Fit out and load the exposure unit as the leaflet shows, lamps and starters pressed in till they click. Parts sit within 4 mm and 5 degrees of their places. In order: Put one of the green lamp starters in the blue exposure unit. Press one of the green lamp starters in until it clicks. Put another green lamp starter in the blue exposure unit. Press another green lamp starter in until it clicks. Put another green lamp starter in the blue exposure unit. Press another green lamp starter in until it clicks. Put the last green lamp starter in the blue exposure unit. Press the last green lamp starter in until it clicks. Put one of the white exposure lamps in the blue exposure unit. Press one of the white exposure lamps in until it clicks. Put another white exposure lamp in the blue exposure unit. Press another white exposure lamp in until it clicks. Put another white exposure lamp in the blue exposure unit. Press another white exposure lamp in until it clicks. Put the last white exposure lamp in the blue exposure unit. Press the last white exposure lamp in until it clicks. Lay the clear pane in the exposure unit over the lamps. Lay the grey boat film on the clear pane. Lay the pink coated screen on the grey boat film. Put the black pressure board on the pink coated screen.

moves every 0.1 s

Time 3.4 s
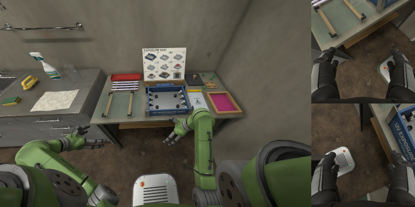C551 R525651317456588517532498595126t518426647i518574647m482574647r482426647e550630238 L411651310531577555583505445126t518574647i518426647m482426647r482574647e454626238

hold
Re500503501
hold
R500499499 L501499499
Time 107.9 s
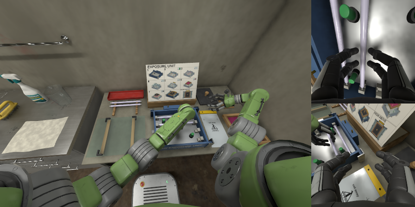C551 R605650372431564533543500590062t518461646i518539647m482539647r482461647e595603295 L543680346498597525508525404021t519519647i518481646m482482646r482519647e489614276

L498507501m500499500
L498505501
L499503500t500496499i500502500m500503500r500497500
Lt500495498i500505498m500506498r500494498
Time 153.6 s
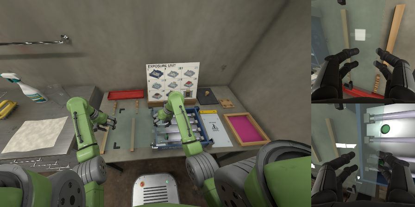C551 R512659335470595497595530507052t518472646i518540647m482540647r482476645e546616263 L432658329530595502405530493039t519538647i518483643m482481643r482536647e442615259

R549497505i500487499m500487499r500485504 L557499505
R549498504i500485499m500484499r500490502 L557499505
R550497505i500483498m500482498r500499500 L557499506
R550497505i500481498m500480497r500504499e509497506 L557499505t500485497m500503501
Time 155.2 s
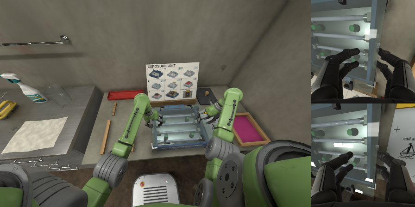C551 R585660341470595497595531507047t518469646i518532647m482533647r482465647e566610276 L504661336530595502405530493039t519539647i518484642m482482642r482538647e460616263

Ri500477494r500510499
Rr500511499
Rm500475493r500512498
Rt500501500m500474493r500513498
R494500500r500514498 L505498500
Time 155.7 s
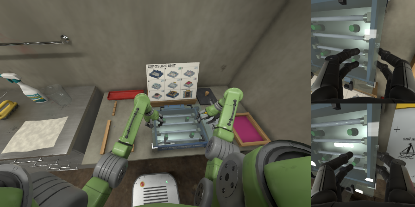C551 R585660342470595497595531507047t518469646i518531647m482532647r482466647e567610276 L504661336530595502405530493039t519540647i518485642m482482642r482538647e460616263

R493501499i500477494 L505499500
R493503499r500514499 L504501500
R493506499r500515498 L504503499
R493508500m500474492 L504506499
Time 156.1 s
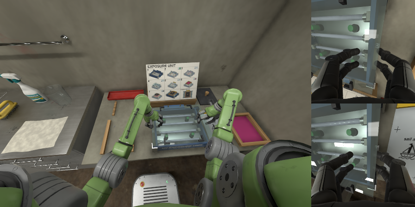C551 R584662342469595497595531506046t518469646i518531647m482532647r482466647e567611276 L504663336530595502405530493039t519540647i518485642m482483642r482538647e460617263

R494510499t500502501r500516498 L505508499
R494511499i500477493m500473492r500517497 L505509500
R494511499 L505508500
R494510499 L505507500
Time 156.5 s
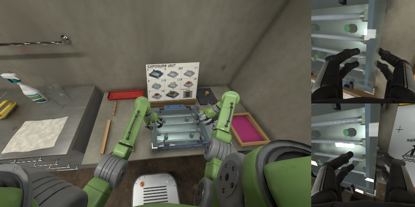C551 R584667342469595497595531507046t518469647i518531647m482532647r482469646e566614276 L504668336530595502405530493039t519540647i518485642m482483642r482538647e460619262

R494507499r500515498 L505504500
R494504499t500501499m500473492r500515498 L505501499
R494502499 L505499499
hold
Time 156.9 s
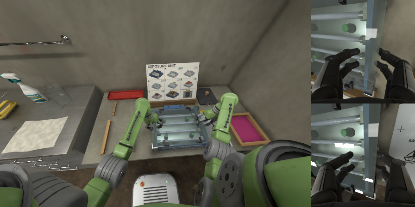C551 R584669342468595497595532506045t518470647i518531647m482532647r482469646e567615276 L504669336530595502405530493039t519540647i518485642m482483642r482538647e459620262

hold
R495499500t500499500i500478493r500514499 Lt500485498i500503500m500505500r500479496
R496499500t500493500i500484495m500479494r500508500 L504499499t500493499i500501500m500502500r500490499
R497499500t500487500i500491496m500486495r500501500 L502499499t500501500i500499500m500499500r500500501
R498499500i500494497m500488496r500499501 L500499499t500501500r500501500
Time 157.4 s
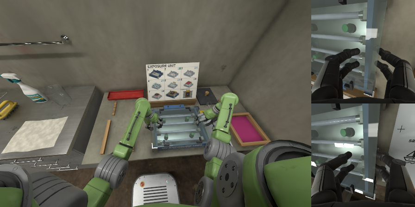C551 R585670342468595496594532506051t518463647i518530646m482531646r482468646e567615277 L504669336530595502405530493040t519541647i518485642m482484642r482539647e460620262

R499498500i500497498m500491497r500497501 L499499499t500501500i500497500m500497500r500501499
R500498500i500499498m500494497r500496501 L498499499t500501500i500497501m500497501r500501500
R501498500i500502499m500497498r500494502 L497499499t500503500i500495501m500495501r500503500
R501497499i500504499m500499498r500493501 L496499499t500507500i500484503m500484503r500506500
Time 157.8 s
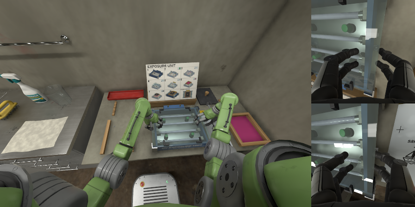C551 R585670342469595497595532507058t518457646i518531645m482530645r482465646e567615277 L503669336530596502405530493045t519544647i518482642m482481643r482542647e459620262

R502495499i500506500m500502499r500492501 L496497499t500504500i500478504m500479504r500504500
R502491499i500507501m500504500r500494500 L496493499t500501500i500480503m500482503r500501499
R501480499i500508502m500505501r500497500 L497482499t500497500m500489501r500498499
R500472499i500506502m500505501 L499473498t500496500i500494500
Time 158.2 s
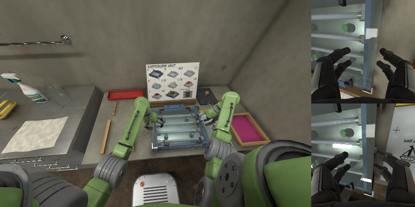C551 R586666342470595498595530507066t518457646i518539646m482535645r482457647e567613276 L502666336529596502405529493071t519547647i518460646m482460646r482544647e459619262

R499474499i500504501m500507501 L499474498t500496500i500497500m500497500
R499483498m500506501 L499483499500500500500
R499491499 L499491500
Rm500503500
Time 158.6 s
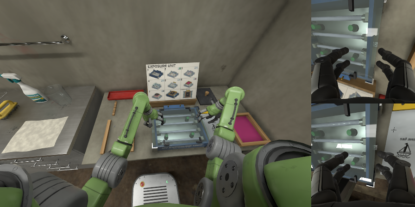C551 R586658342471596498595529507070t518457646i518542647m482541647r482457647e567608277 L502658336529596502405529493069t519543647i518458646m482458646r482543646e460615263

hold
Rm500501500
L499500498
hold
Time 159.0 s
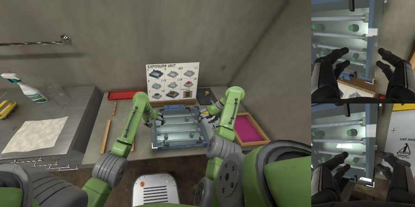C551 R586658342471596497595529507070t518457646i518542647m482543647r482457647e567608277 L502658336529596502405529493069t519543647i518458646m482458646r482543646e460615263

R498499498
hold
R498499499
hold
hold
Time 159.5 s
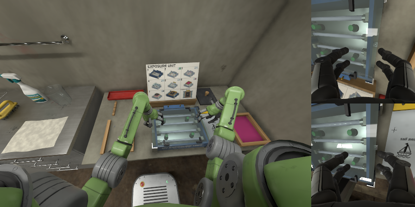C551 R586658342471596497595529507070t518457646i518542647m482543647r482457647e567608277 L502658336529596502405529493069t519543647i518458646m482458646r482543646e460615263

hold
B500498500
B501491500
B503481500
B505471501
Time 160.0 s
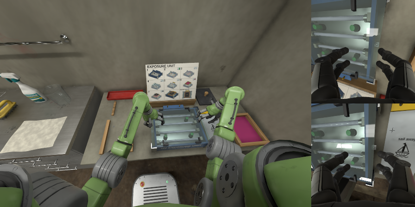C551 R587658342471596498596529507070t518457646i518542647m482543647r482457647e569608277 L503658336530595502405530493069t519543647i518458646m482458646r482543646e462615264

B506463501
B507455501
B508449501
B508444501
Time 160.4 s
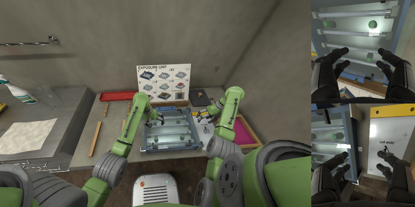C551 R586658342471596497595529507070t518457646i518542647m482543647r482457647e567608277 L502658336529596502405530493069t519543647i518458646m482457646r482543646e460615263

B508442501
B509440501
B509441501
B509442501
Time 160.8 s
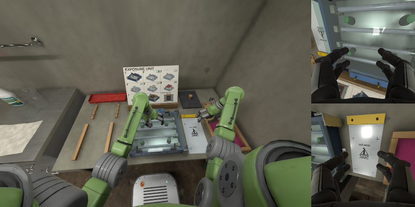C551 R586658342471596497595529507070t518457646i518542647m482543647r482457647e567608277 L502658336529596502405529493069t519543647i518458646m482457646r482543646e460615263

B508446501
B508452501
B506459501
B505467501
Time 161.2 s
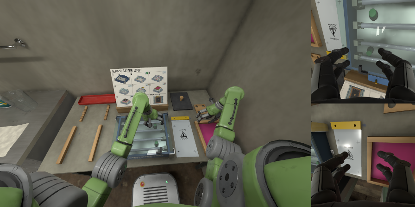C551 R585659342470595497595530507070t518457646i518542647m482543647r482457647e565608276 L501658336529596502405529493069t519543647i518457646m482457646r482543646e458615262

B504476501
B502486500
hold
hold
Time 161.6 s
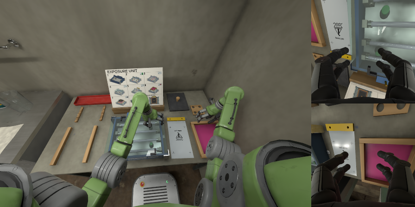C551 R585658342471596497595530507070t518457646i518542647m482543647r482457647e565608276 L501658335529596502405529493069t519543647i518457646m482457646r482543646e458615262

hold
hold
hold
hold
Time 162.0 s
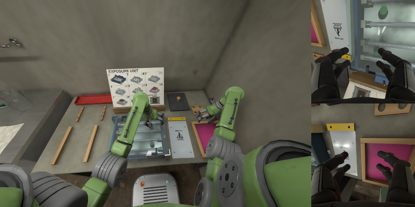C551 R586658342471596497595529507070t518457646i518542647m482543647r482457647e568608277 L503658336529596502405530493069t519543647i518457646m482457646r482543646e460615263

hold
hold
hold
hold
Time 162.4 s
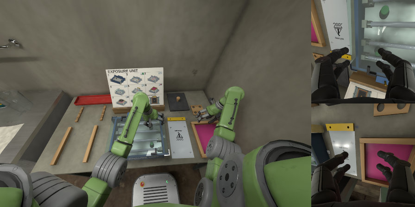C551 R586658342471596497595529507070t518457646i518542647m482543647r482457647e567608277 L502658336529596502405529493069t519543647i518457646m482457646r482543646e459615263

R499496499e500497501 L499496499e500497501
R500489499e500490501 L500489499e500490501
R500480499e500482501 L500481499e500482501
R499474499e500476501 L499475499e500477501
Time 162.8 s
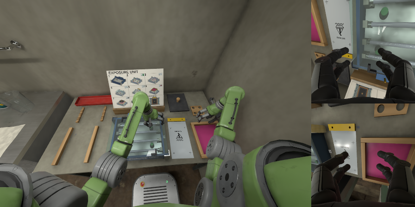C551 R586658342471596497595529507070t518457646i518542647m482543647r482457647e567608277 L502658336529596502405529493069t519543647i518457646m482457646r482543646e460615263

R499472499e500474501 L499472499e500475501
R499474498e500475501 L499473499e500475501
R499478498e500478501 L499478499e500477501
R499485499e500484501 L499486499e500482500
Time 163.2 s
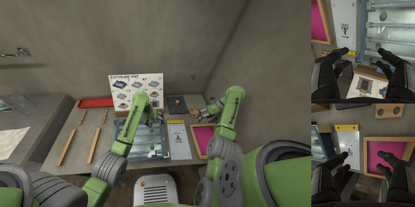C551 R586657342471596497595529507070t518457646i518542647m482543647r482457647e567607277 L502657336529596502405529493069t519543647i518457646m482457646r482543646e460614263

hold
hold
hold
hold
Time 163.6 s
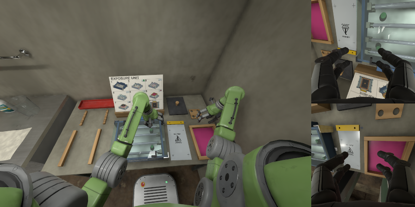C551 R586658342471596497595529507070t518457646i518542647m482543647r482457647e567608277 L502658336529596502405529493069t519543647i518457646m482457646r482543646e460614263

hold
Ri500501500r500499500
Rt500494502i500507501m500506501r500494501
Rt500483503i500517502m500517502r500483502
Rt500476501i500526501m500526501r500475500 L499499499
Rt500479499i500524499m500524499r500476499
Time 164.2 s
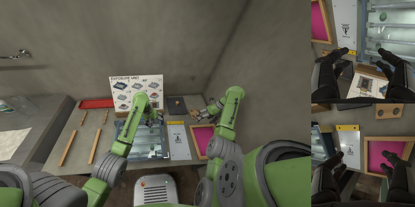C551 R586658342471596497595529507103t518440649i518559649m482559649r482441649e567608277 L502658336529596502405529493069t519543647i518457646m482457646r482543646e460614263

Rt500485498r500485498
Rt500492498i500506498
Rt500497499m500502499r500498499
hold
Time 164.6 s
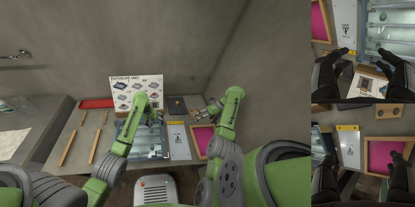C551 R586658342471596497595529507126t518426647i518573647m482573647r482427647e567608277 L502658336529596502405529493069t519543647i518457646m482457646r482543646e460614263

R498500499500499500500t500505500i500497500m500497500r500503500 L497499499500499500500
R496502500501497500500t500511500i500491500m500491500r500509500 L491500501499496499500
R493505502501494499500t500512500i500488500m500488500r500511500 L482501504497492498500
R489510504502490498500t500510499i500489499m500490499r500510499 L468502507494485497500
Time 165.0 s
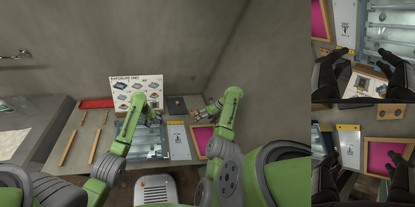C551 R585659343471596497595529511113t518436647i518565647m482565647r482435647e566609277 L499658337530595502406530487069t519543647i518457646m482457646r482543646e458614263

R485513506503485498500t500507499i500489499m500490499r500510499 L456502509492479496500
R483516506503483497500t500505500i500488500m500489500r500511500 L449503509491476496500
R482516507503482497500t500505500i500487500m500488500r500512500 L446503507490475495500
R482517507503482497500t500506500i500487497m500488499r500512499 L445504504490474494500
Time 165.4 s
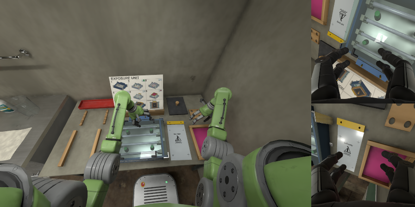C551 R579666346476597494591525535091t518444647i518550646m482552647r482448647e564614279 L479659341536593500418532452069t519543647i518457646m482457646r482543646e453612264

R483517507503482498500t500507500i500488492m500488494r500512495 L446503502491474494500
R483517506503482498500t500508500i500487486m500488489r500512489 L446504498491473494500
R483516507504483497500t500509499i500488488m500487486r500513486 L446503495491473493500
R483517507504483497500t500509495i500489492m500489490r500511489 L446504492490473493500
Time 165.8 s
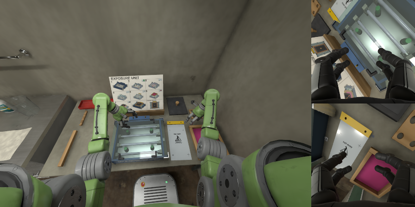C551 R572673349481598493579519558063t518454646i518533634m482535636r482465636e561619280 L456661341545589504447530421069t519543647i518457646m482457646r482543646e446610263

R483518507503482498500t500509491i500497497m500491494r500509494 L447504490491473492500
R483517507503482498500t500510488i500498499m500498498r500503498 L448504487491473492500
R483517507504482497500t500511489i500498500m500497500r500503500 L449504484492472491500
R483517507504482497500t500509493m500499500r500502500 L449504480492472490500
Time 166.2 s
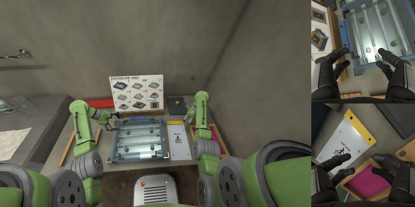C551 R565681353487599493561514578045t518468634i518528631m482528631r482472631e558624281 L434662336554583512487523403069t519543647i518457646m482457646r482543646e439608261

R483517507503482498500t500504500i500497499m500497499r500503499 L450504477492472490500
R483517507503482498500t500505501i500485494m500485494r500515494 L452504475493472489500
R483517507504482498500t500502499i500499500m500499500r500499500 L454504473494472489500
R483517507504482497500i500503501m500503501r500497501 L457504472494473489500
